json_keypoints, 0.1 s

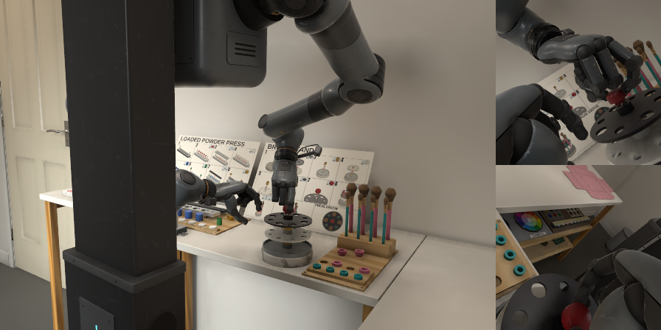R 406 -9 938, 0 3 -100, -89 -46 -2, 13, tips 17 26 108, 26 66 109, 6 45 63, -14 43 56. L 348 75 926, 55 -21 -81, -80 14 -58, 21, tips 17 -21 123, 26 -72 124, 6 -44 75, -13 -40 67. Base. Camera -528 -605 1250, 77 61 -17, 62 -78 1
{"right": {"points": [405.1, -13.1, 1057.8, 420.3, -1.7, 938.2, 390.8, -16.9, 937.6], "thumb": [17.3, 25.8, 107.7], "index": [25.7, 65.6, 109.0], "middle": [5.6, 45.4, 63.4], "ring": [-13.5, 42.7, 56.4]}, "left": {"points": [281.7, 100.3, 1022.5, 331.4, 77.6, 913.7, 364.3, 72.1, 937.6], "thumb": [17.2, -20.6, 123.3], "index": [25.8, -72.2, 124.5], "middle": [5.6, -44.0, 74.8], "ring": [-13.1, -40.2, 66.8]}, "base": [0.0, 0.0, 0.000]}

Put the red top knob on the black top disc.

{"right": {"points": [404.4, -11.8, 1057.7, 416.5, -8.5, 937.9, 396.5, -8.6, 937.6], "thumb": [18.5, 30.7, 105.8], "index": [24.7, 59.7, 106.5], "middle": [5.6, 44.6, 63.9], "ring": [-13.4, 42.7, 56.3]}, "left": {"points": [281.6, 100.2, 1022.5, 331.4, 77.6, 913.7, 364.1, 72.1, 937.6], "thumb": [17.1, -20.1, 123.1], "index": [26.2, -72.9, 124.4], "middle": [5.6, -44.0, 74.0], "ring": [-13.1, -40.2, 66.9]}}
